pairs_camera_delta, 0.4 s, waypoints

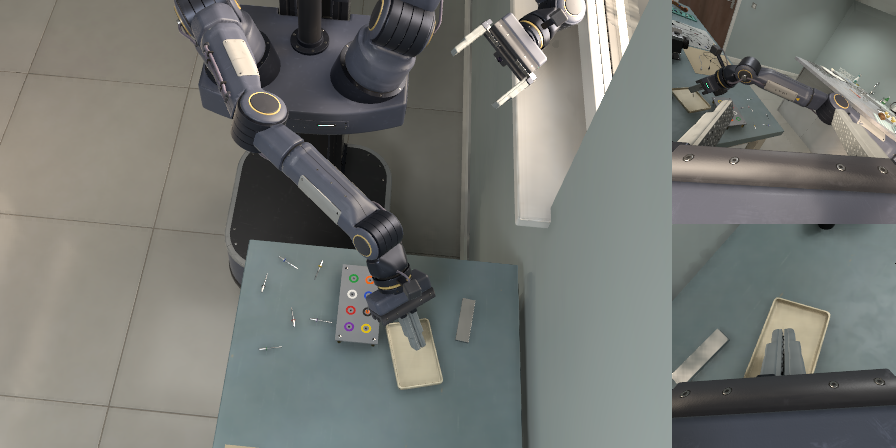R 147 213 1438, 34 87 35, -85 45 -28, 1. L 258 -268 1424, -74 60 -29, -62 -78 -2, 110. Camera 1396, 2 -51 -86

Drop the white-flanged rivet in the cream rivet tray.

R: position x=+0 y=+3 z=+5 rotation rx=-0.2 ry=+0.1 rz=+0.1 grip=-1 | L: position x=+0 y=+0 z=+0 rotation rx=-0.1 ry=+0.0 rz=+0.0
